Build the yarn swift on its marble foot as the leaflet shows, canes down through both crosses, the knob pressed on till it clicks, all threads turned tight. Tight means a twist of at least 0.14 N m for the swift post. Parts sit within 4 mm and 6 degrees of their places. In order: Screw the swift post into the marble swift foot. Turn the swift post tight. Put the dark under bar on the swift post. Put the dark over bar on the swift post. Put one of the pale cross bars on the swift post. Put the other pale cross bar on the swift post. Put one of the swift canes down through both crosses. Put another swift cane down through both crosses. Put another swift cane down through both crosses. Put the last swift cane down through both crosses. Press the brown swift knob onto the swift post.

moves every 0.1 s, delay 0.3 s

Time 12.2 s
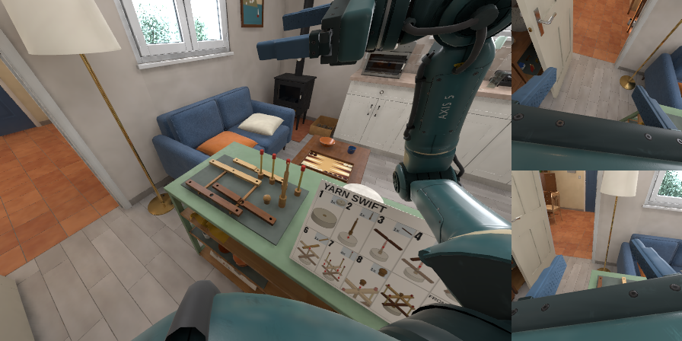C540 R506502336413516546540470587090e588561315 L375517260426549546552500585110e394510165 E484540

R504539521494496482500
R506542520494496482500
R507543520495496482500e497501501
R509545520495496482500e497501501
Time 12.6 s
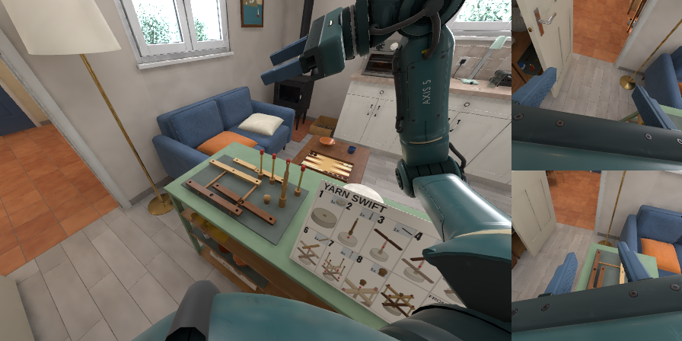C540 R506516346418542538526469591054e588558316 L375517260426549546552500585110e394510165 E484540

R510546519494496482500e497501501
R511546519494497482500e496500502
R511545518495496482500e494500503
R512544517495496481500e495498503
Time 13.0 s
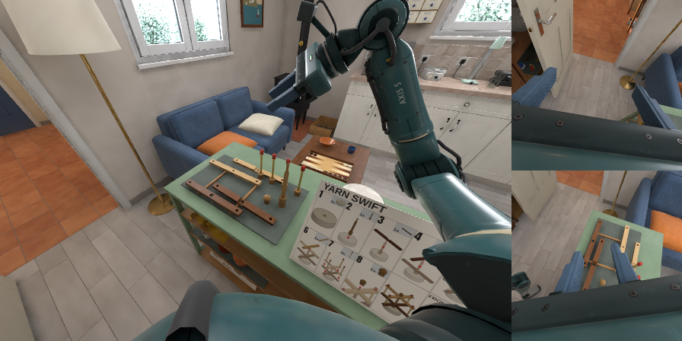C540 R509534354430565529512471595040e588558316 L375518260426549546552500585110e394510165 E484540

R512543516494496481500e498492503
R513541515494496482500e497490504
R515541514495496482500e498491503
R516539511495496482500e494491505
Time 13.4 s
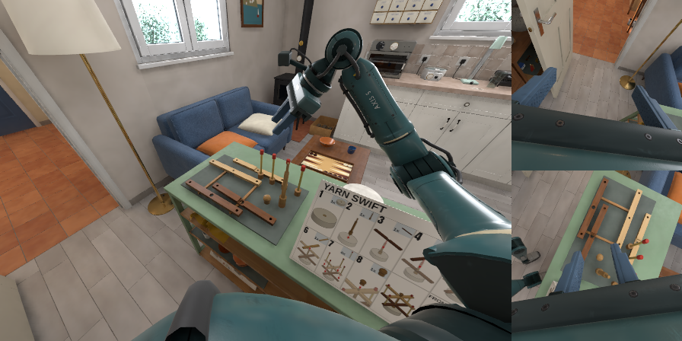C540 R513552361446582520501477597040e586558317 L375518260426549546552500585110e394510165 E484540

R517536509495496482500e494490505
R517534508495496482500e493489505
R517532508495497483500e492490505
R514524506496497486500e493491504
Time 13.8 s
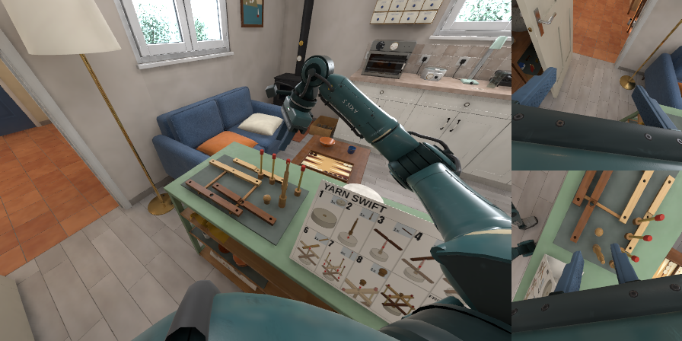C540 R520571368473596509489487599040e584554318 L375518260426549546552500585110e394510165 E484540

R509516503497498491500e495493503
R504507501499499496500e498497501
hold
hold
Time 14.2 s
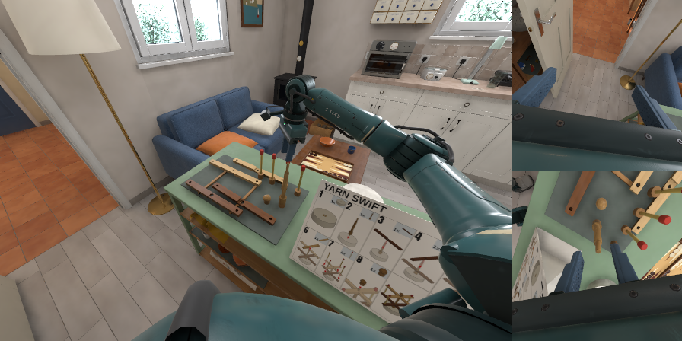C540 R527585371496600501482498598040e581550320 L375517260426549546552500585110e394510165 E484540

hold
R502506500
R503513500
R503521501
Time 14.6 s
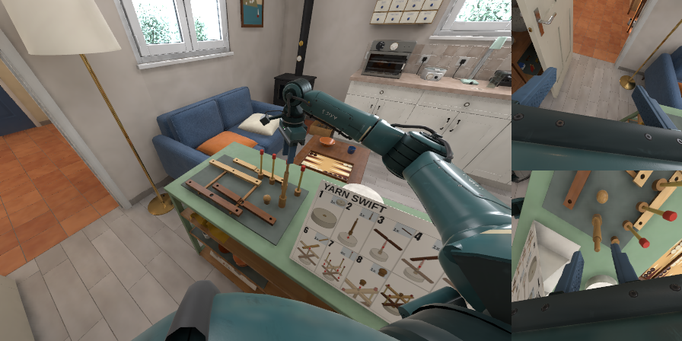C540 R528587372500600500481500598040e581549321 L375518260426549546552500585110e394510165 E484540

R502526501
R501529500
R500529500
R500529500
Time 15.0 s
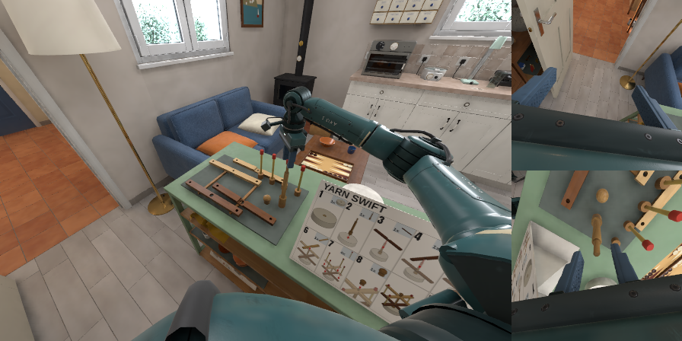C540 R529593372500600500481500598040e582551320 L375518260426549546552500585110e394510165 E484540

R500528499
R500521500
R500513500
hold
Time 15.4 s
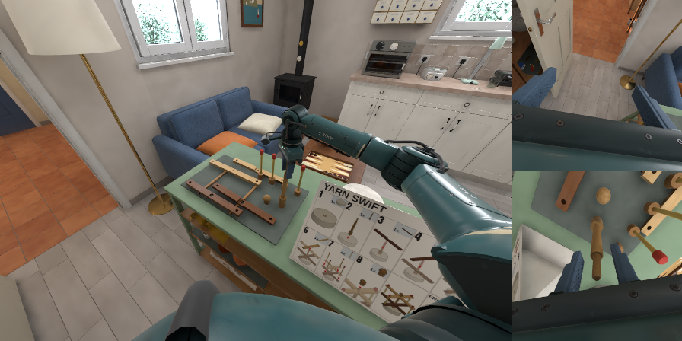C540 R529604372500600500481500598040e582556319 L375518260426549546552500585110e394510165 E484540

hold
R500500500
hold
R500500500500500500460
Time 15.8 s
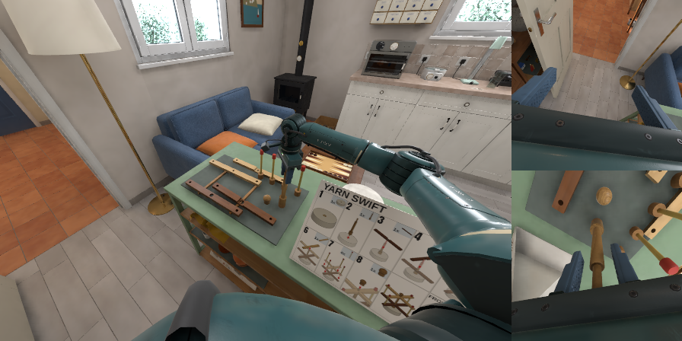C540 R529611372500600500481500598040e582559318 L375518260426549546552500585110e394510165 E484540

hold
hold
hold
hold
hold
